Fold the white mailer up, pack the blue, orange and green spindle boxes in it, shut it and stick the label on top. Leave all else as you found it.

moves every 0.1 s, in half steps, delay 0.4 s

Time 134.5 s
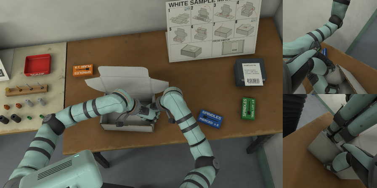C564 R487788359507600500401507513005t513532603i517549604m504550604e537763297 L485768345509600499401509512000t511461603i518459603m504460603e390746336

L493492500502504501500t505473484i498515492m501508496
L496492499502510501500t505482489i498511494m501506497
L497498498500510500500t504490493i499509496m501502499
Rt502510497m500494497 L497508498t505489492i498511494m501502499
L498512499t505486490i498513493m501503499
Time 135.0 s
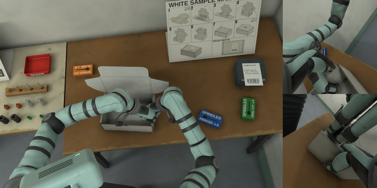C564 R487788359507600500401507513005t513532603i517549604m504550604e537763297 L484768346507600499401507512000t511453602i518460603m502460603e389745337

L498512499t506483488i500514492m500501499
L498514499t505483488m500502499
Rt503512496 L498518499t504490493i499509495m500500501
L498518499t503499501i500503497m500498501
L498514499500500503500i500504497
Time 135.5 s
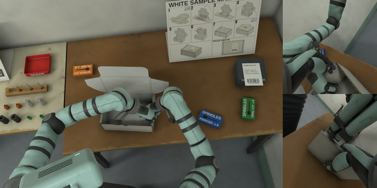C564 R487788359507600500401507513005t513531604i517549604m504550604e537763296 L484770346508600499402508517000t511448598i517463602m504466600e389745336

Lt504488492i499512492m500501500
Lt505485488i497514492m500503499
Lt505485488i498513493m500502500
hold
Lt505487490
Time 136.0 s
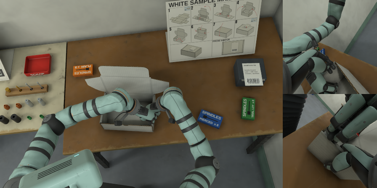C564 R487788359507600500401507513005t513532604i517549604m504550604e537763296 L484771346508600499402508517000t512445597i518464601m504466599e389746336

L497504498t504491493i499509495m500498502
L497490498t502511504i500493502m500488505
L500476497t501533509i501480505m500474507
L501464498t499544509i501474504m499470507
L497470498500498500500t499544510i501476503m499470508
L491484499500496500500t498542511m499471509
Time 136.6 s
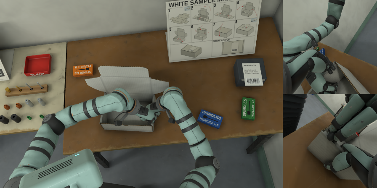C564 R487788359507600500401507513005t513532604i517549604m504550604e537763296 L483771346507600499402507517000t512444596i517464601m504467599e389746336

L488496499500496500500t499536509i502473506m499475508
L488498499499496502500t499537509i503472507m499476509
L490498500499496502500t498537509
L490498500500496500500t498537508i504471508m498478509
L488498499502496501500t497538508i504472508
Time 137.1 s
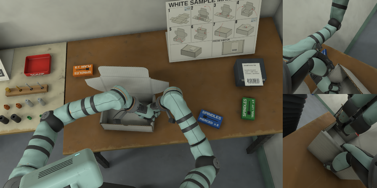C564 R487788359507600500401507513005t514532604i517549604m504550604e537763296 L483765346507600499401507515000t512452596i517461598m504461595e389742337

L488498499502496501500t497538508i504472509
L488500499500496500500t496539507i505472509
L489500502499494502500i505472509
L493498500t495537507i506468510m497478510
L497498498t495537507
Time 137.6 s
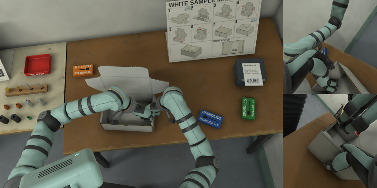C564 R487788359507600500401507513005t514532604i517549604m504550604e537763296 L480765346506600500401506512000t512453595i518462598m504459594e386742338

L497500498t494537507
L498502499t498521502i502486501m500483505
L498502499t501506501i498496499m501491502
Lt502501501i498499499m501495501
L498500499t503499501i498500499m501499500
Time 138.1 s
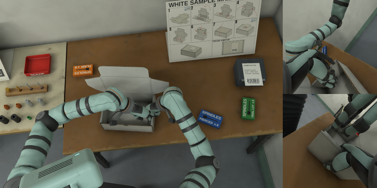C564 R487788359507600500401507513005t514532604i517549604m504550604e537763296 L478765346505600499400505508027t509480601i523437608m501443603e384742338

Li498501499
Li498501499
Rt501511496 Lt501499501
Lt501499501i499500499
L500500497
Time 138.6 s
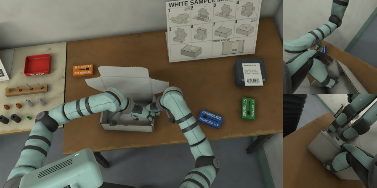C564 R487788359507600500401507513005t514532604i517549604m504550604e537763296 L478766346505600499400505508046t510490603i521431607m502431606e384743338

L497504498t501500500
L496508499i499500500
L498510499t501500501m501501500
L498512499
L498514499
L498520499i499500500
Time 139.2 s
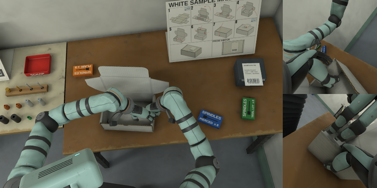C564 R487788359507600500401507513005t513532604i517549604m504550604e537763296 L477767346505600499400505509045t511489604i519432606m503432606e383743337

L497526500
L497528500
Lm500500499
hold
Li501503501
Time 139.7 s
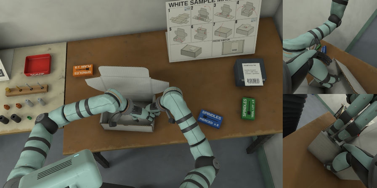C564 R487788359507600500401507513005t513532604i517549604m504550604e537763296 L477769346507600499401508508045t512489605i517432605m504432606e383745337

hold
hold
R501498498t503508497i500496498m499496498 Li500504501
R501496498t502506498i500497499m499497499
Rt502504499i500498500
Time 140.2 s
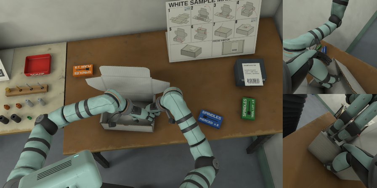C564 R487788359507600500401507513005t513531604i517549604m504549604e537763296 L477769346509600499401509508045t512489605i517431605m504433605e382746336

Ri500498500m500498499 Li500504501
Rt501503500i500498500
Rt501502500i500499500m501498500 Li500504501
Rm501499500
R502498501t501503499i500498499m500498499 L500528500
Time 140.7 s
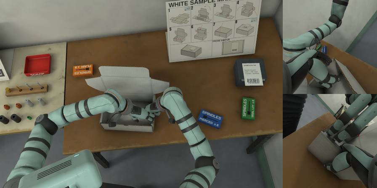C564 R487788359507600500401507513007t513531604i518550605m503550604e537763296 L477769346509600498401509508045t512489605i518432605m504433605e382746336

L499532502
Li500503502
Rm500498500
hold
Li500503501
hold
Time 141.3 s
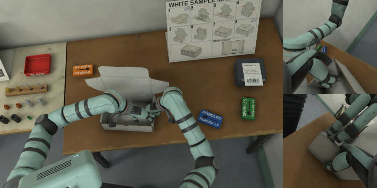C564 R487787359507600500401507513007t513531604i518550605m503550605e537763296 L478769346510600498401510508044t512489605i518433605m504433605e382746336

Ri500499500
Rt501502499 L500530500t501503499i500500501m500497500
R500498500499500502500t500501500m500499500 L497508500t501508499i500493500m500491500
R499498502499498502500t500499500i500501500m500501500 L492484501t500514500i500485500m500486501
R499496502500498503500t500499500i500502500m500502500 L469460505t500513500i500482498m500487500
R497490498502498504500t500498500i500503500m500503500 L441446507503500502500i500489498m500492500e455474505
R496470495501500508500t500497500i500503500m500503500 L420462516501498498500i500498499
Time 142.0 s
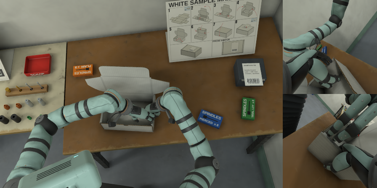C564 R487787359507600500401507513008t513530604i518550605m503550605e537763297 L477769346509600498401510508047t513491605i518431606m504431605e382746336

R498448496502500514500t500494500i500506500m500506500 L411486528500498497500
R501434498503500517500t500489500i500511500m500510500e508486506 L410498534499498494500
R503424500502500518500t500484500i500515500m500514500 L410498537499498494500
R503420500502500518500t500482500i500518500m500516500 L412498538499498494500
R502422497500500517500t500481500i500518500m500517500 L411498535499498494500
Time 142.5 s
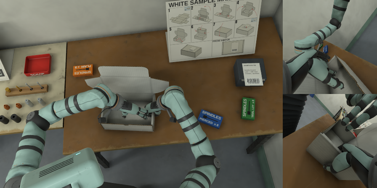C564 R487785359503600500401503512013t512527604i518552605m503553605e538762297 L466761349507600500401507508077t513505604i518415605m503416605e372741337

R501452496500500510500t500483500i500514500m500516500 L411498535499498494500
R500484497i500509500 L418498532499498494500
L450498518
L484498506
hold
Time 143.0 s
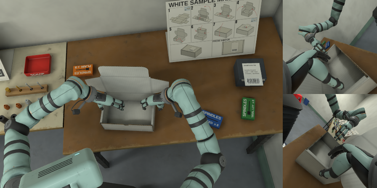C564 R487765359486599502402486512055t512506605i518575605m503573605e542756298 L442760359513599500401513506077t513505604i518416605m503416605e352742330

hold
hold
hold
hold
R501498496 L502498497
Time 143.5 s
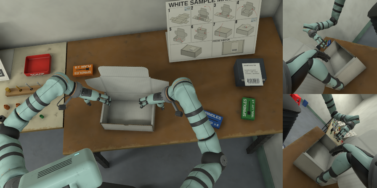C564 R487763359485599502402485512076t512495604i518584605m503584605e543755299 L430760364516599499401516505077t513505604i518416605m503416605e345742326

hold
hold
hold
R498496499
R497496498 L495498497 B500499500
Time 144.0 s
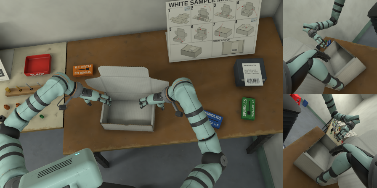C564 R487763359485599502402485512076t512495604i518584605m503584605e543755299 L431760364516599499401516505077t513505604i518416605m503416605e345742327

R492498497 L491498496 B501497500
R488498496 L488498496 B502494500
R485498497 L487498498 B502492500
R482498497 L482498497 B502490500
R476498495 L476496495e490506490 B502488500
R475498494 L475496494 B503487500
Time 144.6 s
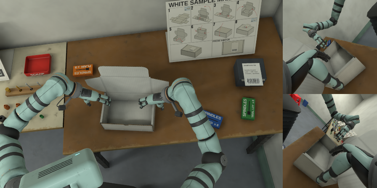C564 R486763359485599502402485512076t512495604i518584605m503584605e544755299 L430760364516599499401516505077t513505604i518416605m503416605e345742326

R475496494e479510509 L473498496 B503486500
R471498496e479510509 L472498497 B503486500
R471498496 L472498495 B504486500
R472496495 L469496495 B504486500
R472498495 L473498496 B503486500
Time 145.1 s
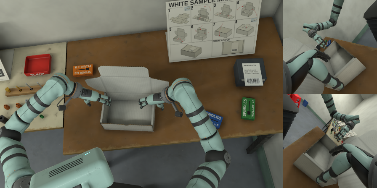C564 R486763359485599502402485512076t512495604i518584605m503584605e546756301 L430760364516599500401516505077t513505604i518416605m503416605e347743324

R473496496 L476498495 B503487500
R479496495 L479496495 B503488500
R481498496 L480498498 B502490500
R485498497 L484498498 B501492500
R490496497 L488496496 B501495500
